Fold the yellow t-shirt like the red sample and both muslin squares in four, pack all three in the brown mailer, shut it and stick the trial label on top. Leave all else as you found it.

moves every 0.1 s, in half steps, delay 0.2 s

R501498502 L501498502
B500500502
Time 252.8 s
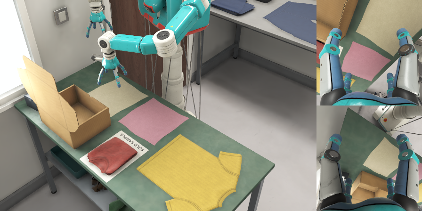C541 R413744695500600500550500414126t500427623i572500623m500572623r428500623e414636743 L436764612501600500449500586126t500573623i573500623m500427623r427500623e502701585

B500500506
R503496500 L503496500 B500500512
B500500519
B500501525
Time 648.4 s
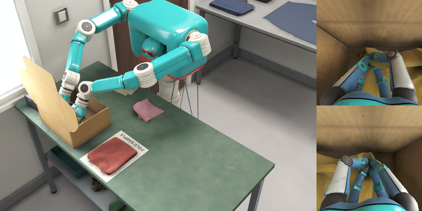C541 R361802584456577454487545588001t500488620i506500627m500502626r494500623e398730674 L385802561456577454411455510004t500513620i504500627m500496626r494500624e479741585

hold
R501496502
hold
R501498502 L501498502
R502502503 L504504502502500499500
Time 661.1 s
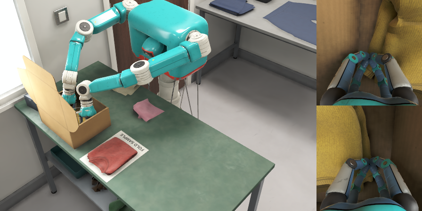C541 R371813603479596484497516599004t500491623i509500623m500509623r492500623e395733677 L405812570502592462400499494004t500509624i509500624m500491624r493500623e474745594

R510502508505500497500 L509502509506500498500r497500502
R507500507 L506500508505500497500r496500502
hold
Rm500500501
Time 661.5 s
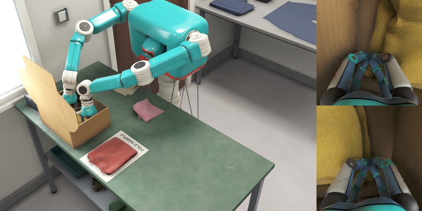C541 R373813604481597486497513599003t500491623i509500623m500508623r493500622e395733677 L406813572503594466400501494004t500509623i509500624m500491624r493500622e475744593

Rr498500502
R501502502 Lr495500502
R502502503502500499500r497500502 L502502503
R505500504502500496500 L505502507503502500500
R509500506504500495500r497500501 L506500508506502498500r495500503
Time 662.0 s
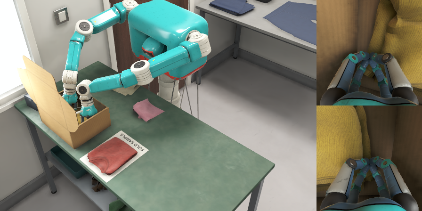C541 R373813604481597486497513599004t500491623i509500623m500508623r493500623e395732678 L407813572504594466400502494004t500509623i509500624m500491624r493500622e474744594

R509502506504500495500 L507500510506500498500t500498499
R510502508504500495500r497500501 L505502511505500497500r494500503
R512502506504500495500 L507502510508502497500
R512500506505498494500m500501500 L509502513509502496500
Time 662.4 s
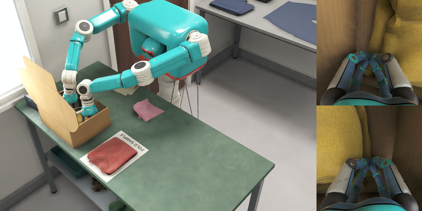C541 R375813605485598489498511599003t500491623i509500623m500508624r492500623e395733677 L407813574505595469400503494004t500509623i509500624m500491624r493500623e475744592

R513502508505498494500 L508502511508500497500
R511502509505500494500 L506502513508500497500r493500503
R511500509505500494500 L509502513508500497500
R512500506505500494500 L509502513508502497500
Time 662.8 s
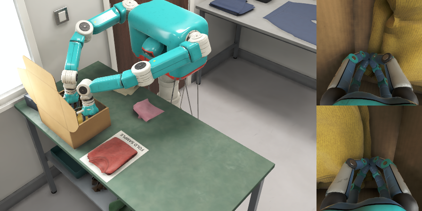C541 R377813606489599492497508600004t500491623i509500623m500508623r492500623e395733677 L409813576507597475400506495004t500508623i509500624m500491624r493500623e475744591

R512500506505500494500r497500502 L508502511508502497500
R512500506504500495500 L508500511507500495500
R510500508504500495500i499500500 L507500510507500495500
R507500507 L504500509506500498500r493500503
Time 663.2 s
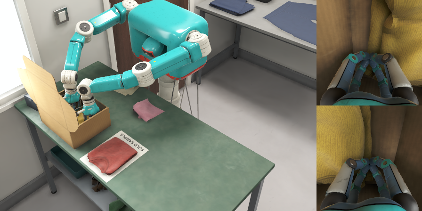C541 R379813608494600496497504600004t500491623i509500623m500509623r492500623e395734677 L410813578508598480400508497004t500508623i509500624m500491624r492500623e476744590

R505500504502500499500m500500499r496500501 L505502507
Lt500499500
Ri498500499
Rt500501500m500499500
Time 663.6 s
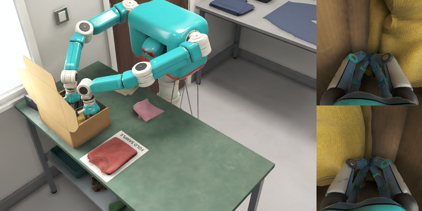C541 R380813609496600497498503600004t500491623i509500624m500509623r492500623e395734677 L411812579510598483400509497004t500508623i509500624m500491624r492500623e476744590

R500498500 L501498502
R498488501 L503488500r493500503
R500478503 L502476499r494500503
R498468501500500503500i499500500r499500501 L500466497500500503500
R497466500498500504500i500500499r502500500 L499462498499502506500t500500499r503500499
R495466496493500505500i500500499r503500499 L496462498500502510500t500501500r505500498
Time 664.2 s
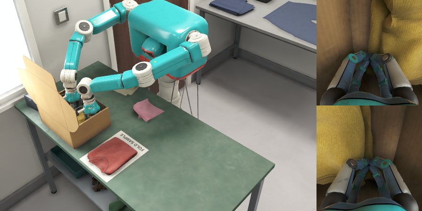C541 R380811609496600498497502600004t500491624i508500623m500509623r489500624e395732678 L411810579510598483400509497003t500508623i509500624m500491624r487500625e477743589

R495466493492500506500i500500499 L490466497499500513500r506500497
R496466488492500506500 L485468496499500516500
R496470483490500507500i499500500 L482474495499502516500t500499500r502500499
R499476481489500505500 L480480497499502516500
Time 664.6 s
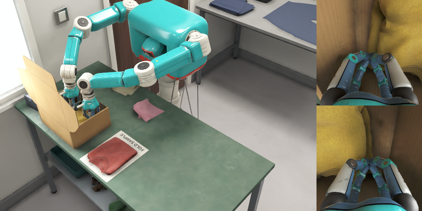C541 R379804608492600494497506600004t500492624i509500623m500509623r490500624e393727679 L409803578503598483400503497004t500509623i509500624m500491624r490500624e479739583

R502482482489500505500 L481486501500502517500
R502486479489498505500 L481488504502502516500
R507488478488498504500 L482490505503502515500
R509492479490500502500 L480492507502502513500
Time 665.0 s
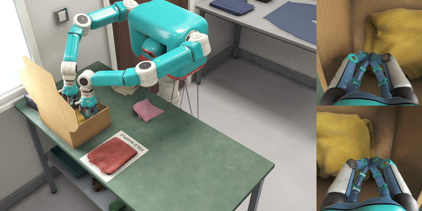C541 R378799604488598486497513599004t500492624i509500623m500509623r491500624e393724680 L405799578491598482400490499004t500509623i509500624m500491624r491500624e481737580

R509494481492500503500 L483496507501502512500
R510496483494498502500 L486496508500502510500
R508496487494498502500 L490496507500502507500
hold
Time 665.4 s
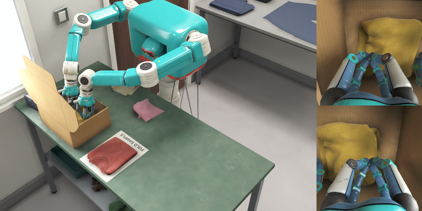C541 R379798599486597479496520598004t500492624i509500623m500509623r491500624e394724679 L400798579481597484402481500004t500508623i509500624m500491624r491500624e482737579

R502498499 L500498503
hold
hold
R498502501498502501500 L499502498498500501500
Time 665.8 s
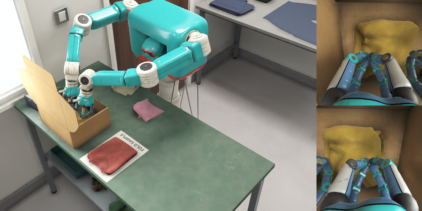C541 R380798597485596476495523597004t500492624i509500623m500509623r491500624e394724678 L399798580478596484403478501004t500508623i509500624m500491624r491500624e482737579

R496508498 L498508497497500502500
R495514496497500502500 L494514495498500504500
R494516495496500505500 L493516493496500505500
R491520494495500506500 L491518491495500506500
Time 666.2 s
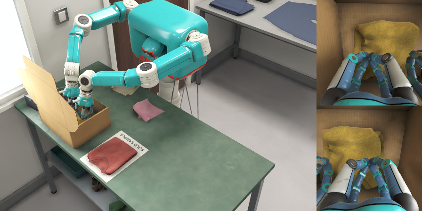C541 R380799596484596476495523597004t500492624i509500623m500509623r491500624e394725678 L398799579477596483403477501004t500508623i509500624m500491624r491500624e481738579

R490522492493500505500 L491520491495500506500
R490524492493500505500 L490524490496500505500
R490522490495500506500 L490524490493500505500
R491520491496500505500 L491520491493500505500
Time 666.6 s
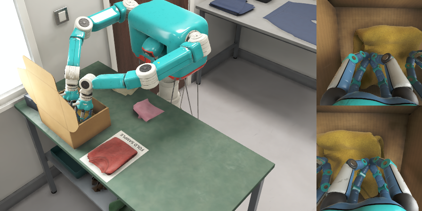C541 R378804595481594473494527596004t500492624i509500623m500509623r491500624e395728677 L396804577473594480404473502004t500508623i509500624m500491624r491500624e481741581

R493520493496500505500 L493518493496500505500
R494514495 L495516493498500504500
R495510493497500502500 L497512495497500502500
L498504497
